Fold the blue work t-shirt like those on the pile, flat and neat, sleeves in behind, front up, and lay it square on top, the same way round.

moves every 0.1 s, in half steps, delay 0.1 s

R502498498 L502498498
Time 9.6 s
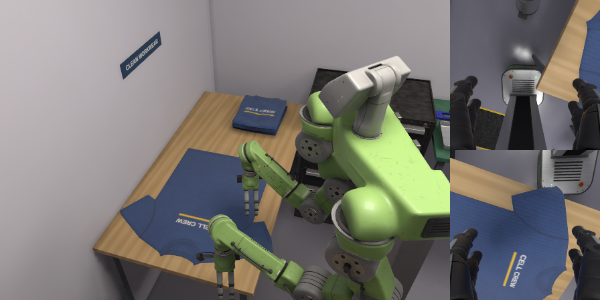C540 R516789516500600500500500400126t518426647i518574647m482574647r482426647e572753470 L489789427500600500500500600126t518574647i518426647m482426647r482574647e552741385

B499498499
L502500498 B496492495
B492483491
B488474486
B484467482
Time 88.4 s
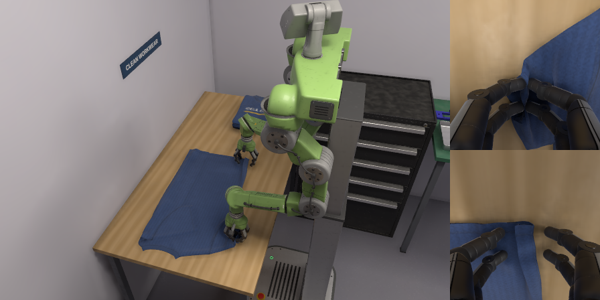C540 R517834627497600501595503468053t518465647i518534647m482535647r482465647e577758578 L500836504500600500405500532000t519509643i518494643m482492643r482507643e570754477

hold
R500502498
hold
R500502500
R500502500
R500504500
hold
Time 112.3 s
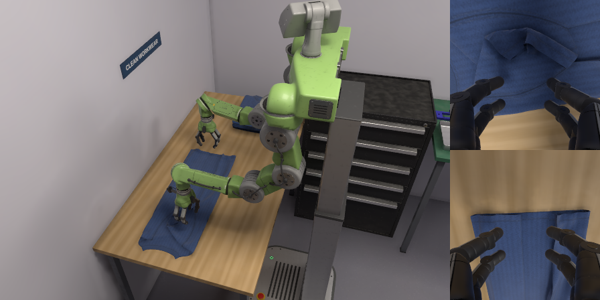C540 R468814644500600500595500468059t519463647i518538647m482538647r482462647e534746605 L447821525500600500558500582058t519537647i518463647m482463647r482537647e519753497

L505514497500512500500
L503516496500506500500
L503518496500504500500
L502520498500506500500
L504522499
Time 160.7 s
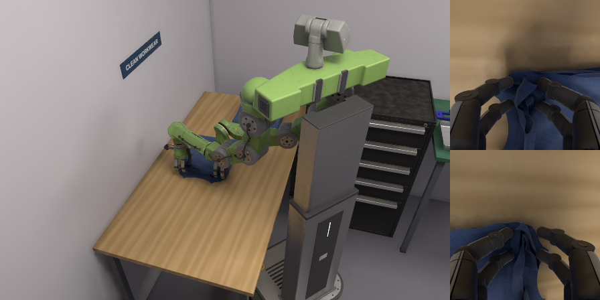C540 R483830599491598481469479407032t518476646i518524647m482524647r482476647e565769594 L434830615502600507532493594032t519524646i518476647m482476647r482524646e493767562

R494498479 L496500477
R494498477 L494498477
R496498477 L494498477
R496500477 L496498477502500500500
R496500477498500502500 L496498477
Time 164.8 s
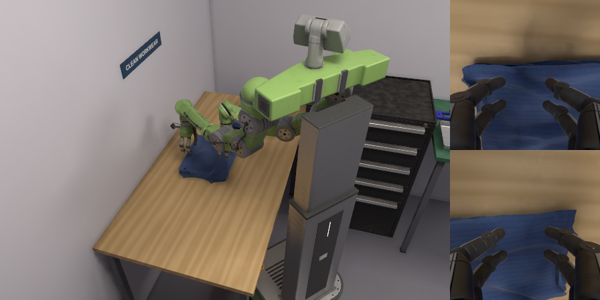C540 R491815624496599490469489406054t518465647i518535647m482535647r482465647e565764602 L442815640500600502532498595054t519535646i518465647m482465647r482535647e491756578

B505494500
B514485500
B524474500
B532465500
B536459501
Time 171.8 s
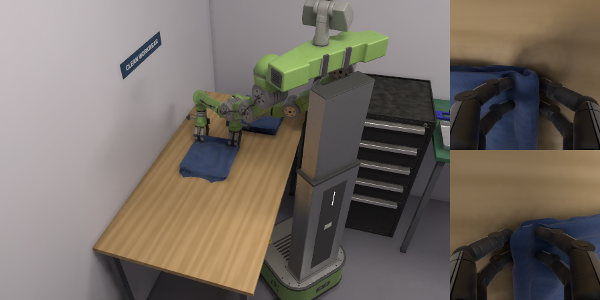C540 R503834665493597479469478408039t518474646i518528647m482528647r482473646e578765648 L456834681494598482531519593038t518527646i518472647m482473647r482526646e503753631

R503504496t500499501i500504501m500504501r500500501 L503504494t500501501i500498501m500497501r500500501
R503506496t500507498i500487497m500487497r500510497 L503506494t500495499i500510498m500511498r500491498
R501506494t500515495i500474492m500473492r500521493 L501506492t500487496i500523493m500523493r500481494
R501504494t500522492i500465487m500465487r500531488 L502506490t500480492i500533487m500533487r500471488
R501500496t500520492i500470487m500469487r500527488 L501504492t500479492i500531486m500531486r500471487
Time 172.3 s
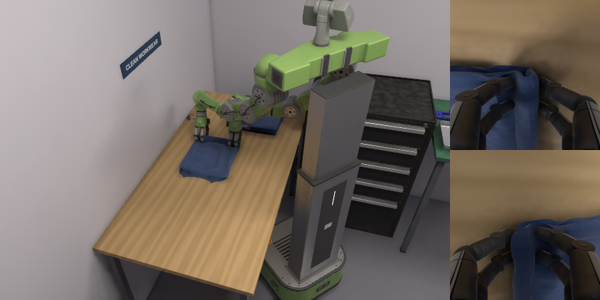C540 R503835665493597479469478408010t518486643i518512642m482512642r482488641e578765648 L455835680494598482531519593013t519516643i518487642m482487642r482512642e503754631

R501500496t500512496i500483494m500482493r500516494 L501500494t500489497i500515495m500516495r500485495
R503504496t500506499i500491498m500489497r500509498 L503502492t500498501i500502501m500505500r500497501
R503504496t500503501i500495500m500494500r500505500 Lt500500502i500500502m500503501r500499502
R503504496t500505500i500493499m500492499r500507499 L503506494t500498500i500504500m500506499r500495500
R503504494t500504500i500495499m500494499r500506499 L501506492t500498500i500502500m500504499r500497500
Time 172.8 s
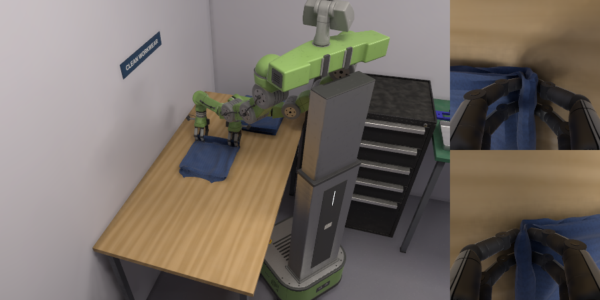C540 R503834664493597479469478408006t518488644i518510643m482511643r482489643e578765648 L455835680494598482531519593007t519514644i518490643m482489644r482511643e503754630

Rt500507498i500490497m500490496r500510497 L500506490t500493498i500508498m500510497r500490497
R501506494t500506498i500493498m500492497r500508498 Lm500511497
R501504494t500509497i500487495m500486495r500513496 L502504490t500488496i500515494m500518493r500483493
R501504494t500510496i500486494m500485494r500514495 L502506490t500485494i500519491m500522490r500479491
R503504494t500515493i500479489m500478489r500521490 Lt500483492i500522488m500524487r500476488
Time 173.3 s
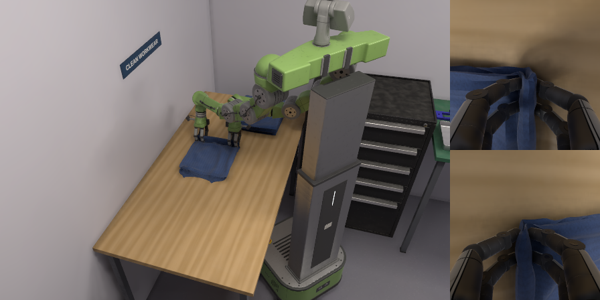C540 R502834663493597479469478408005t518489644i518510644m482511644r482490644e578765647 L455834679494598483531519593004t519512645i518492643m482491644r482510643e503755629

R503504494t500518491i500476487m500475486r500525487 L501506492t500482491i500523487m500525486r500474487
R501504494i500475487m500474486 L502506490i500524487
R501504494 L502506490
R503504494 L502506490m500526486
R503504494t500518491 L502506490
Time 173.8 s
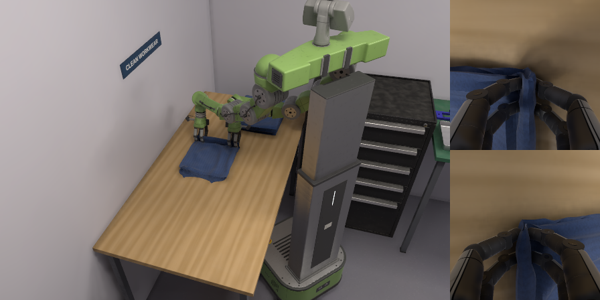C540 R502834663493597479469478408004t518489645i518509644m482510644r482490643e578765647 L455834678494598483531518593004t519511645i518492643m482491644r482510643e503755629

R501504494
hold
R503506496r500525487
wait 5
R503500496 L503502494
R503496496502500498500 L503496494500500500500
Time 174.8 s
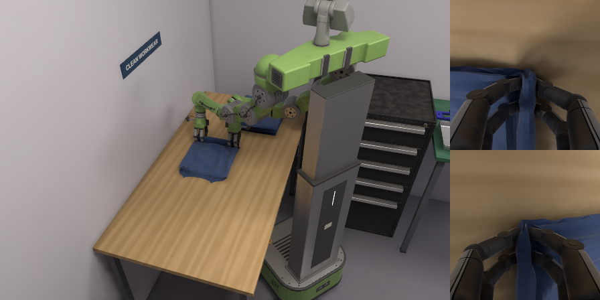C540 R502834662493597479469478408004t518489645i518509644m482510644r482490643e578765647 L454834678494598483531518593004t519511645i518492643m482491644r482510643e504755628

R503490496504500499500 L501490494502500498500
R503482496504500501500 L501484494504500499500
R505476497504500501500 L503476496506502499500t500482491r500474486
R504472499506500499500 L505470497506500499500
R504468499506500499500 L502466498506500499500
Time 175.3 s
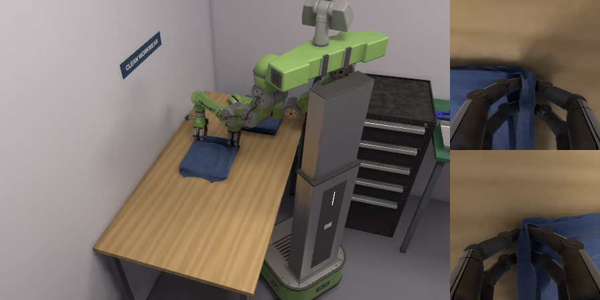C540 R502829662493598482469481407004t518489645i518509644m482510644r482490644e579766645 L454830677495599486532515594003t519511645i518492643m482491644r482510644e505757625

R504464501508500499500 L502464498508500499500
R502462500508500499500 L502460498510500500500
R502460498508500499500 L502458498511500498500
R504454501510500500500 L502454500511500498500
R504452503512500500500 L504452501510500500500
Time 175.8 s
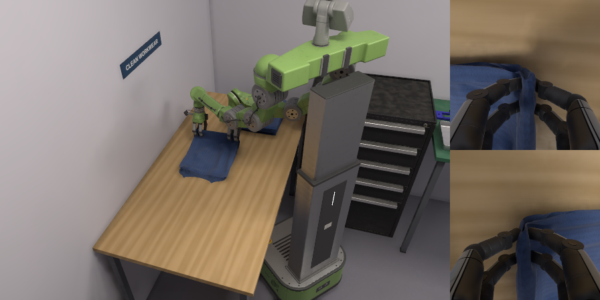C540 R502819662493599490468489406004t518489645i518509644m482510644r482490644e579765643 L454820677496600495532506595003t519511645i518492643m482491644r482510644e507758620

R504452503512500500500 L504450503512500500500
R504452503510500500500 L504452503513500498500
R506454503510500500500 L503452505513500498500
R505452505510500502500 L505452505512500500500
R505452505510500502500 L505452505512500500500
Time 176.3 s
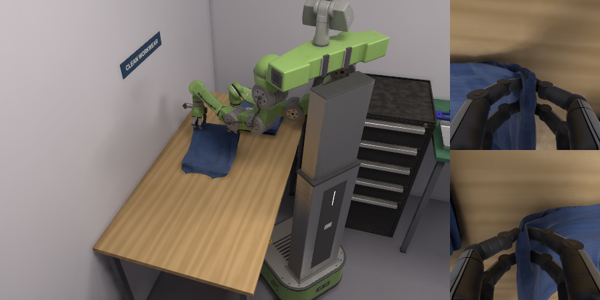C540 R503807664492600501468498405004t518489645i518509644m482510644r482490644e579763641 L455807679496600507532494595003t519512645i518492643m482491644r482510644e508758617

R505452505510500502500 L506452503510500500500
R505452505510498502500 L508452503510500500500
R508454503510498502500 L507452505510500502500
R510452504510500504500r500526486 L507452505510500502500
R511452506510500504500 L509452506510498502500
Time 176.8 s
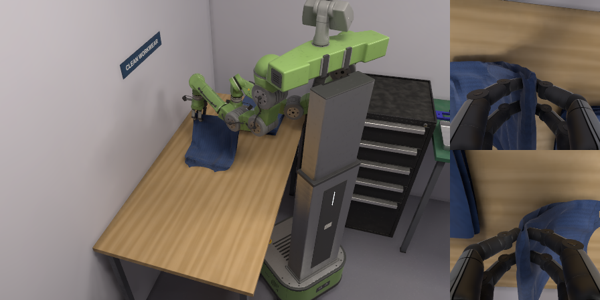C540 R504794665490599509469506405004t518489645i518509644m482510644r482490644e580760640 L456794681495598517532485594003t519512645i518492643m482491644r482510644e508756615

R511452506510500504500 L511452506510498502500
R511452506510500504500t500519490 L513450506510500502500
R513452508508498503500m500474486 L513452506510500502500
R513454508508498503500 L511452508512498502500
R513454508510500504500 L513454508512498500500
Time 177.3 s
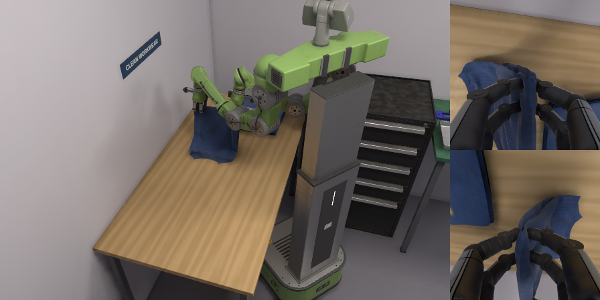C540 R506781668486597517469512406004t518489645i518509644m482510644r482490644e581756639 L458781683493596527531476592003t519512645i518493643m482491644r482510644e509754614

R513456506510500504500 L513456506510500500500
R515456507510500504500 L513454508510500502500r500473485
R517456509510500502500 L515456509510498502500
R516456511510498502500 L516456511510498502500
R516458511510498502500 L516458511510498502500
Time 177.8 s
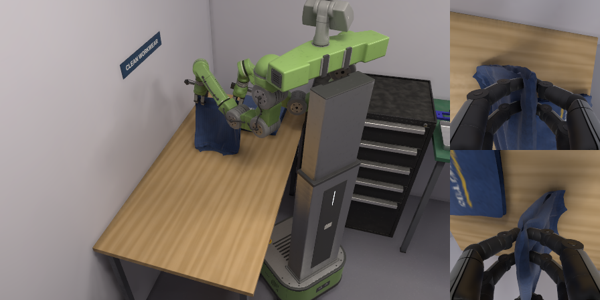C540 R509769670483595525469519407004t519489645i518508644m482509644r482490645e583751638 L461769686492593536530468590003t519512645i518493643m482491644r482510644e510752614

R518458513510500502500 L518456513510498502500
R518460513510500502500 L520458514510500500500
R520458514512498502500 L520458516510500500500
R522460516512498502500 L522458516510498502500
R524460516510498502500 L523460518510498502500
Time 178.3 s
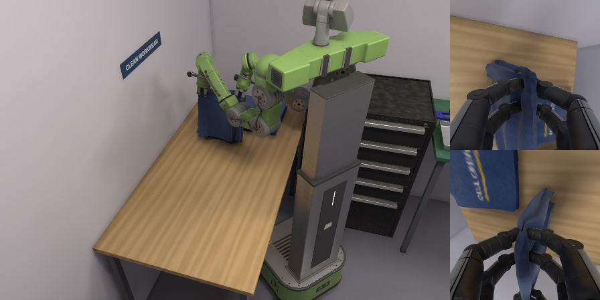C540 R513758675480592534470528409004t519489645i518508643m482509644r482490645e585747638 L465758690491589544529460587003t519512645i518493643m482491644r482510644e510750616

R526462517510498502500 L523462518508498501500t500481490
R525462519510498502500i500476487 L523464518508498501500
R523466518510500502500 L524466516510498500500
R523468518510500502500 L522468516510498500500
R522472514508498501500 L522470516508500501500
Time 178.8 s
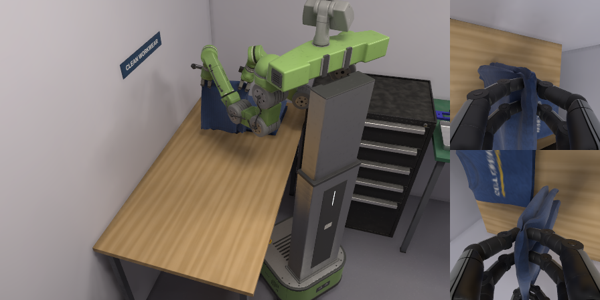C540 R519748680478588542471535411004t519489645i518508643m482509644r482490645e588744638 L471749695489585551528453584003t519512645i518493643m482491644r482510644e511748619

R520474514508498503500 L520474514506500501500
R518478511506500503500 L518478511506498501500
R517482509506500501500r500527485 L516482511
R513484508 L512484510504500501500
R511488506504500501500e512486500 L509486506504500501500e499500504
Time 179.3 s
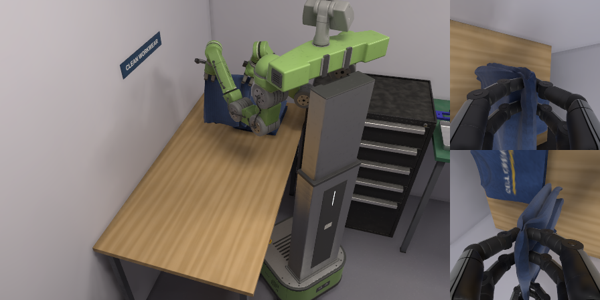C540 R523742684477585546471539413004t519489645i518508643m482509644r482490645e590743639 L475743699488583555527449582003t519512645i518493643m482492644r482510645e512747621

R510490504e508492499 L508490503504500501500
Re500500500 L506494501
R504496499
hold
hold
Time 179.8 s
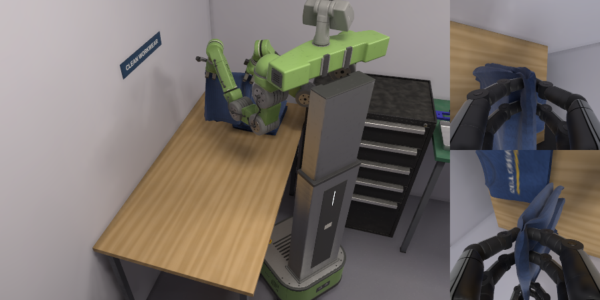C540 R524741685477585547471540413004t519489645i518508643m482509644r482489645e592741638 L476741700488582557527448581003t519512645i518493643m482492644r482510645e512747621

hold
hold
hold
hold
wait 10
R506496501502500500500 L506496503
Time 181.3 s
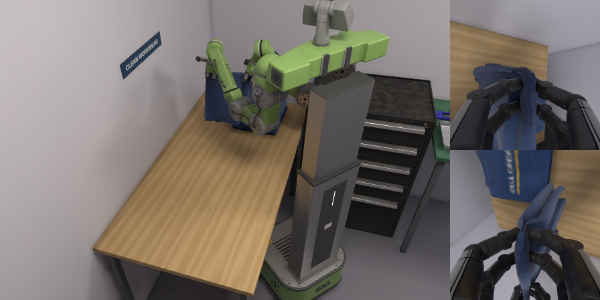C540 R524741685477585547471540413004t519489645i518508643m482509644r482489645e592741638 L476741700488582557527448581003t519512645i518493643m482492644r482510645e512747621

R509494506 L509494506
R513492508502500498500 L513492508
R516490511502500498500 L514490511502500498500
R518490513502500498500 L518488515
R520486516504500499500e497502508 L519486518
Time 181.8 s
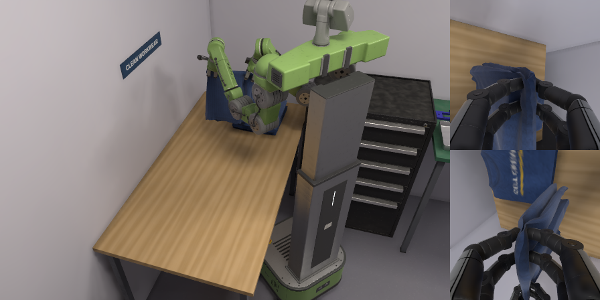C540 R527739688478584549471542414004t519489645i518508643m482509644r482489645e593740639 L479739704489581557527447580003t519512645i518493643m482492644r482510645e513745624

R523486520505502497500 L521486520502500500500
R524484523505502497500 L523484522502500498500
R526484525505502497500 L526482525502502498500
R530484528505502497500 L530484528504502499500
R531484530505502495500e500500514 L531484530504500499500
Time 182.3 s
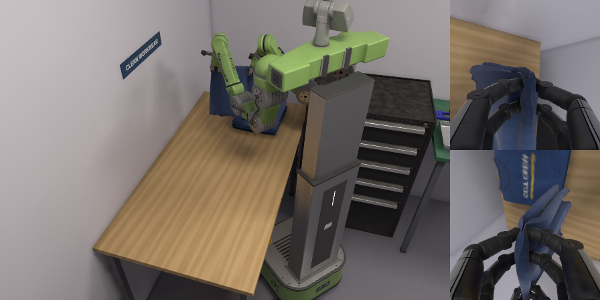C540 R533736695481583552472546416004t519488645i518508643m482509644r482489645e594739641 L485736711491580559527445579003t519512645i518493643m482492644r482510645e515743628

R533486530507502495500 L533484532504500499500
R533488532507500495500 L533490532503500496500
R533492532507502495500 L533492532
R531496532505502495500 L533494532504502499500
R533498532505502495500 L533498532506500499500
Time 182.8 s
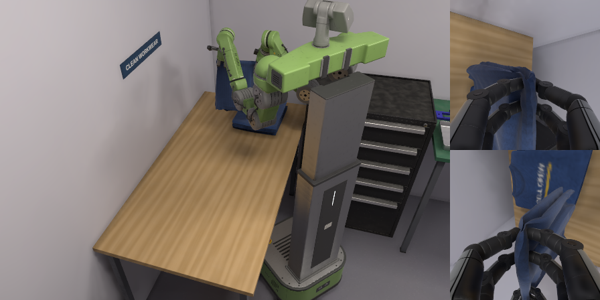C540 R541734705486581556473552419004t519488645i518508643m482509644r482489645e595740644 L494733720493579560526443578003t519512645i518493643m482492644r482511645e518741634

R533498532505504495500 L533498532506500499500
R533498532505504495500 L533498532506500499500
R533498532503502494500e499510518 L533498532506500499500e509502508
R533498532503502494500 L533498532506500499500
R533496534505504495500 L533496534506500499500
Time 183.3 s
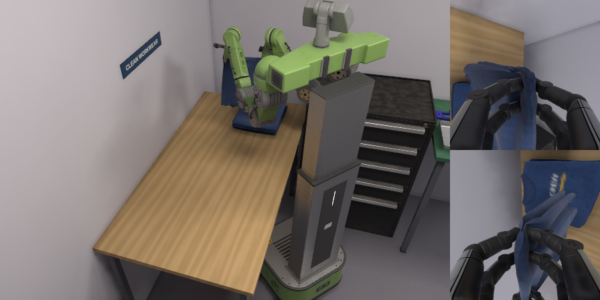C540 R550733714492580559474555421004t519488645i518508643m482509644r482489645e596742648 L502734730493577564525439575003t519512645i518493643m482492644r482511645e522741638

R533498534505504495500 L535498534506500499500
R533498532505502495500 L533500532506500499500
R533498532505502495500 L533498532506500499500
R533498534505504495500 L531498534506500499500
R531498534t500520490 L531498534506500499500
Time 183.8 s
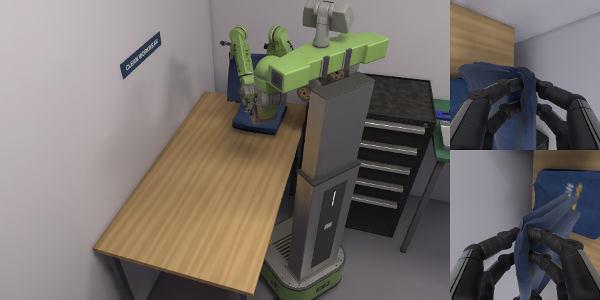C540 R559733725497578562474559424003t519488645i518508643m482509644r482489645e598743653 L511734740494574567524436573003t519512645i518493643m482492644r482511645e527740643

R531498534503502494500 L531498534507500497500
R529498533505502495500i500476487 L531498534
R529498533505504495500 L527498533506500499500
R526498535505504495500 L526496535508500499500
R526500535505504495500 L526500535506500499500
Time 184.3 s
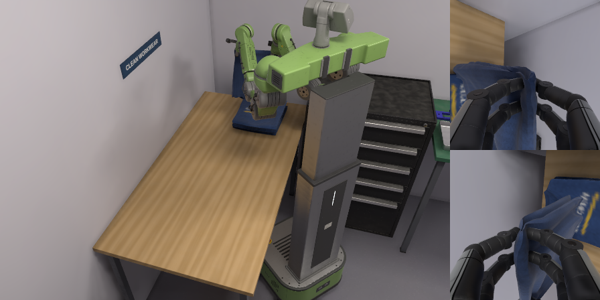C540 R567734735503577564475563426003t519488645i518508643m482508644r482489645e599744658 L519734751496571571523432570003t519512645i518493643m482492644r482511645e531738647

R526498535503504494500e504498521 L526500535507500497500
R524500535503504494500r500528484e505494517 L526502535509500497500
R524502537505504495500e503498517 L524502535509500497500
R524504537503504494500e500506522 L524502535509500497500e505496509
R524504537503504494500 L524504537509500497500
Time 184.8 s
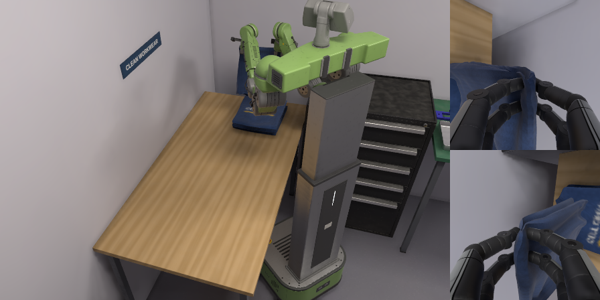C540 R574735746509575566475565429003t519488645i518508643m482508644r482489645e600744663 L526734762497567575522428565003t519512645i518493643m482492644r482511645e534735651

R522504536505504495500 L522506536506500499500
R522506536505504495500 L522504536506500499500
R520506534503502494500 L522504534509500497500
R518506534503502494500 L519506532509500497500
R517504529505504497500 L517506529506500499500
